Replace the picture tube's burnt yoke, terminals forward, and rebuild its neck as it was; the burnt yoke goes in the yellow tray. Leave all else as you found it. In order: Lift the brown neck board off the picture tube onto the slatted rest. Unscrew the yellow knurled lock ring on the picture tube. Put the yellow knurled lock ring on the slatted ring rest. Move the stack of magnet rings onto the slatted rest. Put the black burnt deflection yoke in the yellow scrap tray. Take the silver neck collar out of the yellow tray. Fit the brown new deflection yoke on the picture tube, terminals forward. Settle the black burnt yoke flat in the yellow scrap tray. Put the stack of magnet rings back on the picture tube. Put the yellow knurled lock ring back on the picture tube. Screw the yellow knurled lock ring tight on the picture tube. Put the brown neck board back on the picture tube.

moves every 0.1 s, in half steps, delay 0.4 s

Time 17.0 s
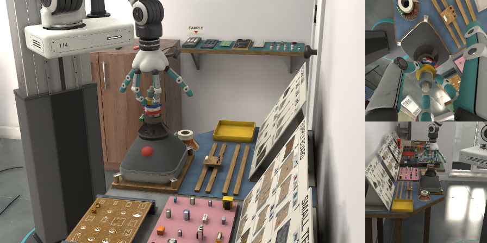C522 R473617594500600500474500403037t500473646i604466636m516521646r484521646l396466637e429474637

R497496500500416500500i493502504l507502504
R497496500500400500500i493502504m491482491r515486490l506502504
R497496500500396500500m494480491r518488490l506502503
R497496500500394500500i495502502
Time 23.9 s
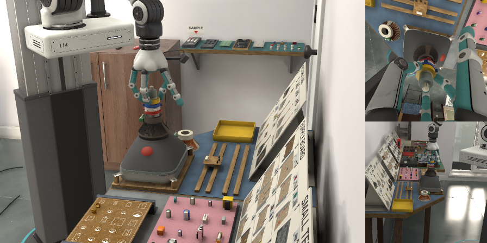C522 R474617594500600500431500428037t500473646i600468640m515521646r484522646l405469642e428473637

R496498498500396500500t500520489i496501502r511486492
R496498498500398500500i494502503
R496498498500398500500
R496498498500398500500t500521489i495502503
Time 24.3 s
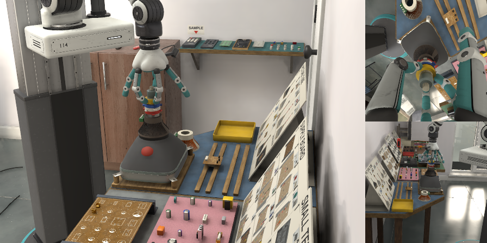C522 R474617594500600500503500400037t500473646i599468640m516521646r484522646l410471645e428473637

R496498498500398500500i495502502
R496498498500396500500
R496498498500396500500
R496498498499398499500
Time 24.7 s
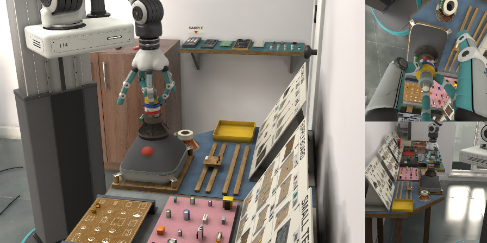C522 R474617594500600500573500432037t500473646i593470643m516521646r484522646l410471645e428473637

R496498498499398499500
R496498498499398501500
R499498499499396501500
R499498499500396500500t500519490
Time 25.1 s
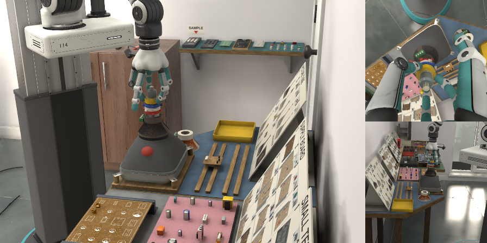C522 R473617594501600500599499514037t500474646i589471645m516521646r484523646l410471645e428473637

R497498500500398500500
R497498500499398499500
R497498500499398499500
R497498500500398500500t500516491m490486492r510488493
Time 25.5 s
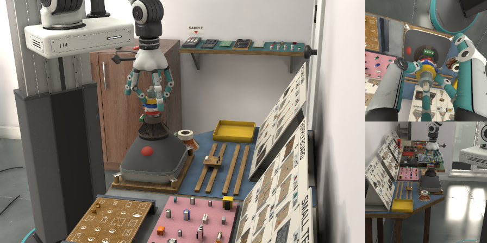C522 R473617594500600500567500574038t500474646i589471645m516521646r484523646l410471645e428473637

R497498500500396500500t500507497m496494497r504495497
R497498500500398500500t500499500m501500500r501500500
R497498500500430500500r500501500
Rm501500500
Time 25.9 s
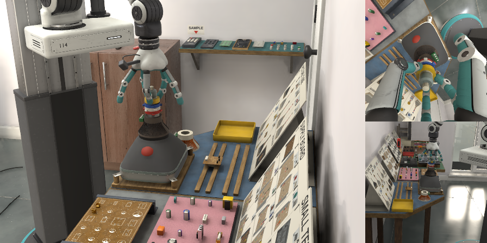C522 R473617594500600500495500600038t500474646i589471645m515521646r484523646l410471645e428473637

R497498500499528499500t500499500m500501500r500501500
R497498500499576499500t500498500i502499499m501502500r499502500l498500499
R496498501500598500500t500496500m502504500r497503500
R497498500500602500500t500497500r498502500
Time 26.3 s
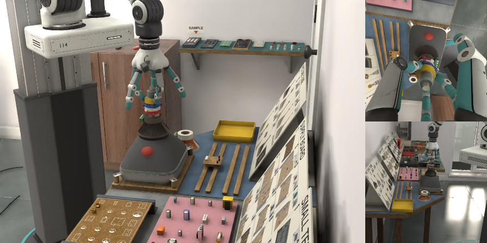C522 R473617594500600500449500586042t500472646i589471645m517523646r483524646l410471645e428473637

R497498500500604500500i508498496l492497496
R497498500500604500500t500498500i515495492l487495492
R497498500500602500500i514495491m501501500r499500500l484494489
R499500501501602499500i512496491l488496491
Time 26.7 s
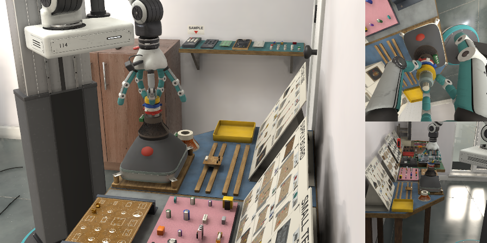C522 R473616594500600500510500599048t500468646i590471644m519526646r481527646l409471645e428473637

R497500503501602499500l490497492
R496498501500602500500r500501500
R497498500500602500500i505498495l496499496
R497498500500602500500
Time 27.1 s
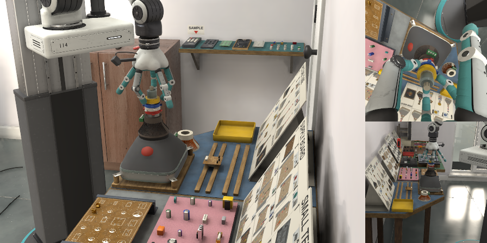C522 R474617594500600500584500554051t500467646i604466637m520527646r480527646l392465634e428473637

R497498500500602500500
R497498500500602500500l496499496
R497498500500602500500l496499496
R497498500500604500500
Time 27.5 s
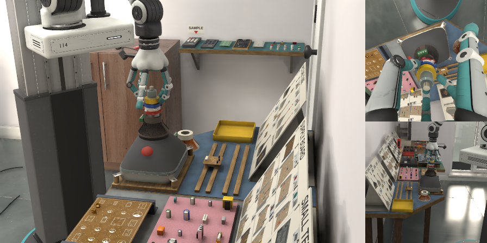C522 R473617594500600500599500488051t500467646i605466636m520527646r480528646l390464632e428473637

R499498501500604500500l496498496
R497498503501602499500
R496498501500602497500
R497498500500602500500l499500499
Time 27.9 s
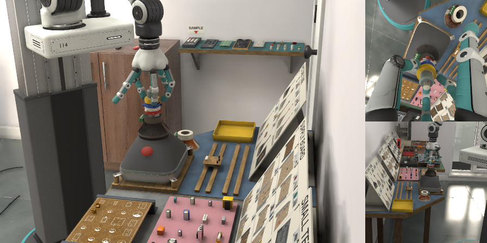C522 R473616594500600500553500415051t500467646i605466636m520527646r480528646l390465632e428473637

R497498500500602500500
R497500500500602500500
R497498500500602500500
R497498500500602500500
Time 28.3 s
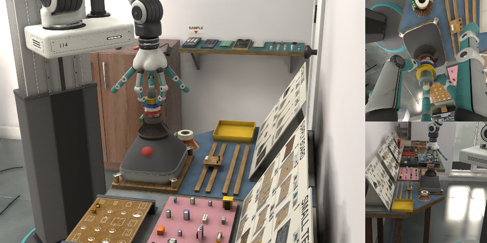C522 R473616594500600500487500401051t500467646i605466636m520527646r480528646l386463628e428473637

R497498500500602500500
R496498501500602500500
R497498503499602499500
R499498501499602499500t500502500i508498493m498498500r501498500
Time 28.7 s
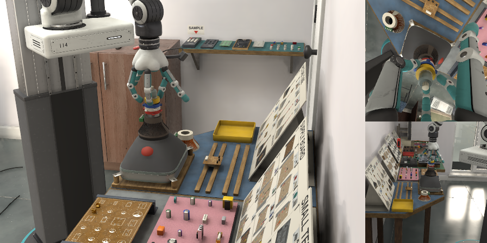C522 R473617594500600500420500440051t500467646i605466636m520527646r480528646l387464629e428473637

R497498500500602500500t500504500m497496500r502496500
R497498500500586500500
R497498500500546500500t500504500m497496500r502496500
Rt500504501m498496500r503496500
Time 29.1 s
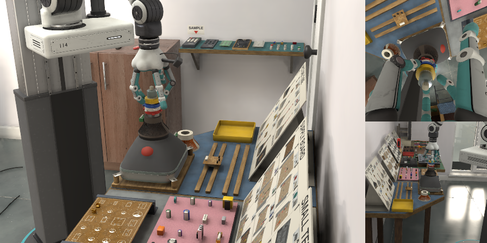C522 R473616594500600500401500514051t500467646i606465636m520527646r481528646l387464629e428473637

Rt500501500m499499500r501499500
Rt500509496i501500499m495493496r505493496l504501503
R497500500500484500500t500517491i497501502m491487492r510487492l506502505
R497500500500444500500t500519490i494502505m490486491r511485491l506502505
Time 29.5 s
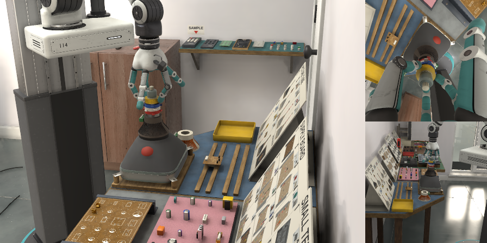C522 R473616594500600500414500552041t500471647i610464632m516523647r483524647l387464629e428473637

R497498500500410500500t500520489i494502505m490485491r512484491l506502505
R496496501500398500500i496501503l506502505
R496496501500396500500i498500502r512485491l506502505
R497498500500396500500i498500501l506502504
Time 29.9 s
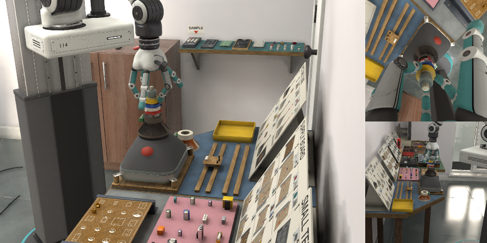C522 R473617594500600500406500534038t500473645i606466636m515521645r483523646l392465633e428473637

R496496501500398500500l506502504
R496496501500398500500i498501501l507502504
R497498500500396500500i496501502l507502504
R497496500500396500500i496502503m489486492l507502504
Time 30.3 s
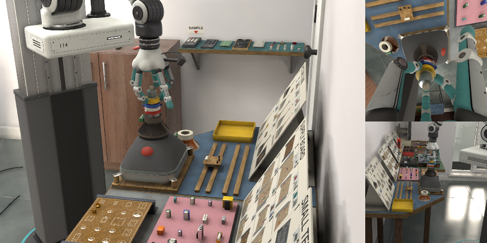C522 R474617594500600500414500448037t500473645i600467640m515521645r483522646l399468639e428473637

R494496500500398500500i496502503l506502503
R494498500500398500500
R496498498500398500500i499500500l503501501
R496498498500396500500
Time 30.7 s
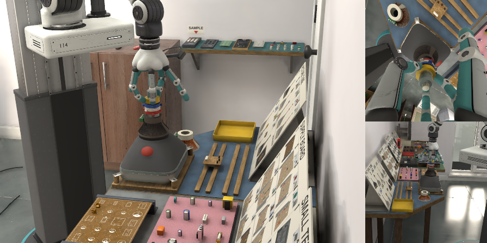C522 R474617594500600500477500403037t500473645i597469642m516521645r484522646l407470643e428473637

R496498498500396500500
R496498498500398500500i498500501
R496498498500398500500
R496498498500396500500i497501502m488486491
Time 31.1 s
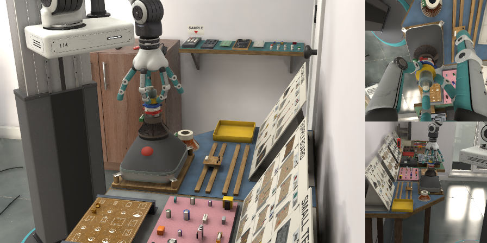C522 R474617594500600500545500410037t500473645i594469643m516521646r484522646l410471645e428473637

R497498500500396500500
R497498500499398499500
R496498498499398499500
R496496498499396501500
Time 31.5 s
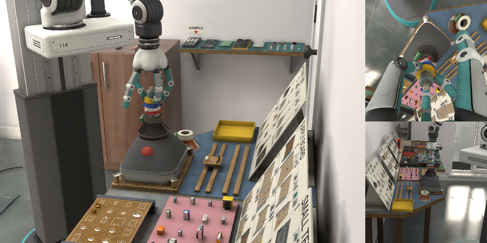C522 R473616594500600500595500469037t500474645i593469644m516521646r484522646l411471645e428473637

R497498500499396501500
R499498499500398500500
R497496497500398500500
R497498500499396499500
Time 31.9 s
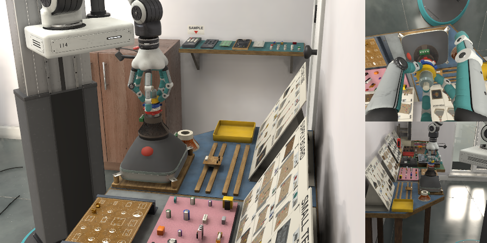C522 R473616594500600500589500546038t500474645i592470644m516522646r484523646l411471645e428473637

R497498500499396499500
R497496500500398500500t500515493i501500499m492489494r509488494
R499498499500398500500t500505498i501500500m497496498r503496498
R497498500499402499500t500499500i500499500m501500500r501500500
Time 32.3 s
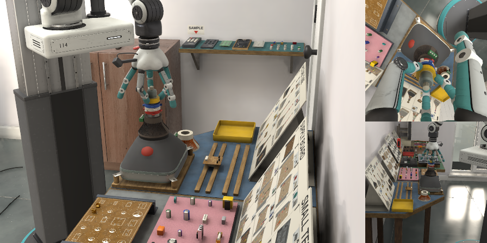C522 R473616594500600500529500596038t500474645i592470645m515522645r484522646l411471645e428473637

R497498500499438499500i499500500m501500500r500501500
R497498500500484500500t500499500m501500500
R497498500500538500500m501500500r500501500
R497498500500582500500t500497500i501500500m502502500r499502500
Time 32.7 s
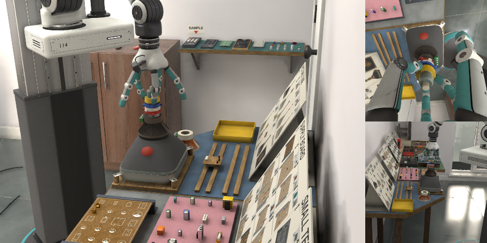C522 R473616594500600500454500589040t500473645i593470644m515523646r483523646l411471645e428473637

R496498501500600500500r498502499
R497498503500602500500t500498499m500502499
R499498501500602500500t500499500i505498497m501502500r499501500l493498497
R497498500500604500500t500498501i513496492l485495492
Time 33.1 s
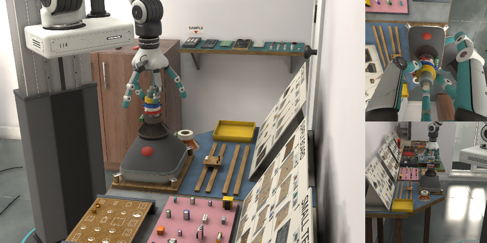C522 R473616594500600500475500597043t500471646i592470644m518524646r482525646l411471645e428473637

R497500500500604500500i514496491m502502501r499501501l484495491
R497498500500602500500t500498501l487496491
R497498500500602500500i507498494
R496498501500602500500l496498496
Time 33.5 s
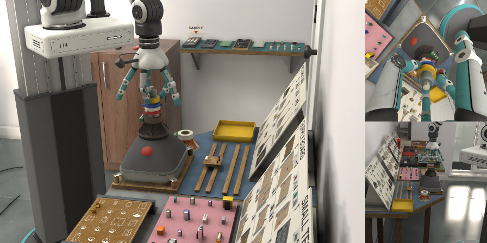C522 R473616594500600500551500586048t500468645i596468642m518526646r481527646l405469642e428473637

R496498501500602500500t500499500i504498496l496498496
R499498501500602500500
R499498501501602499500l496499497
R497498500501602499500
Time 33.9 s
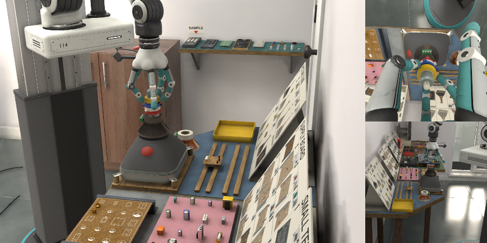C522 R473616594500600500597500524051t500467646i606466636m520527646r480527647l394466635e428473637

R496498498500602500500l496499497
R497500500500602500500l496499496
R499500501500604500500l496499496
R497498500500604500500i504499497
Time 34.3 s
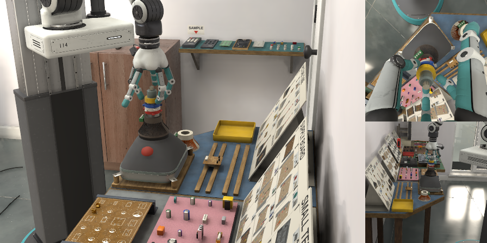C522 R473616594500600500585500448051t500466646i605465636m520527646r480527647l392465634e428473637

R497498500500602500500l498499498
R496498501500602500500
R496498501500602500500i504499497l498499497
R497498500499602499500i504499496l496499496
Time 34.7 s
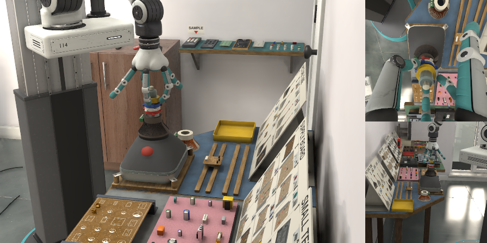C522 R473616594500600500522500403051t500466646i606465635m520527646r480527647l390465632e428473637

R497498500499602499500i504499496
R499498501500602500500l498499498
R499498501500602500500l498499498
R497498500500602500500
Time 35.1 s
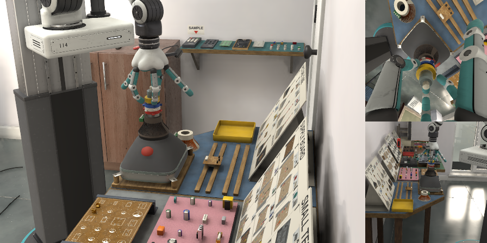C522 R473616594500600500447500415051t500466646i610464632m520527646r480527647l391465633e428473637

R496498501500602500500l496499496
R496498501500602500500t500503500m498497500r502497500
R497498500499602499500t500504500m497496500r503496500
R497498500499580499500t500504500
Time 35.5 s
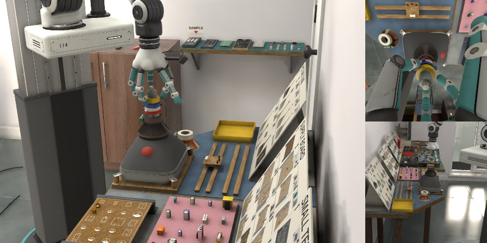C522 R473616594500600500402500478051t500466646i613463629m520527646r480527647l391464633e428473637

R499498501500538500500t500504500m497496500r503496500
Rt500504500
Rt500505498i499500501m497496498r503495498l497499497
Rt500513493i495501504m493490494r508489493l500500499
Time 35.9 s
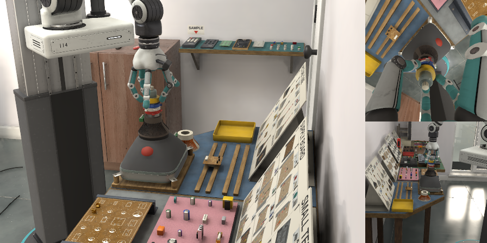C522 R473616594500600500412500548044t500469646i613463629m518524647r482524647l391465632e428473637

R497498500500476500500t500519489i494502505m489485490r511484490l503501503
R497498500500436500500i494502505m490486492l505502504
R497496500501408499500t500519490i494502505m489485491r512484490l505502504
R497496500501400499500i494502505m490485491l505501504
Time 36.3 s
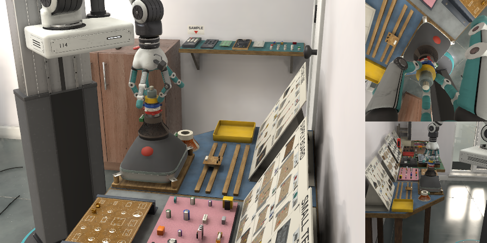C522 R473616594500600500414500551039t500472646i612464630m516522646r484523647l391465633e428473637

R497496500499400499500i494502504l506502504
R496496501499400499500i494502504
R496496501500400500500i494502504l502501501
R497496500500400500500i493502504
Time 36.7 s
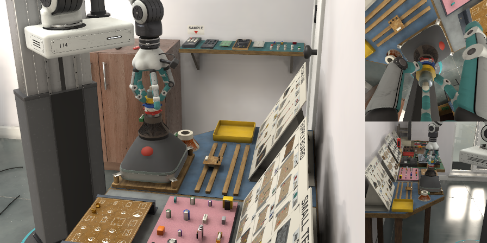C522 R473616594500600501400500493037t500473645i604466636m515521645r483522646l397467638e428473637

R497496500500400500500i493502504
R496496501500400500500i493502504
R496496501500398500500i494502503
R496496498500398500500
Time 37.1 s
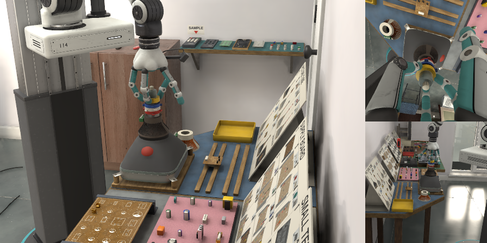C522 R474616594500600500434500425037t500473645i597468641m515521645r484522646l405470643e428473637

R496496498500400500500
R497496500500400500500
R497496500500400500500
R496496498500400500500
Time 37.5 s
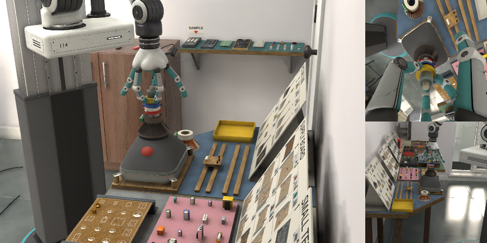C522 R474616594500600500505500400037t500473645i590470645m516521645r484522646l405470643e428473637

R496496498499400499500
R497496500499400499500
R496496498500400500500
R496496498500400500500
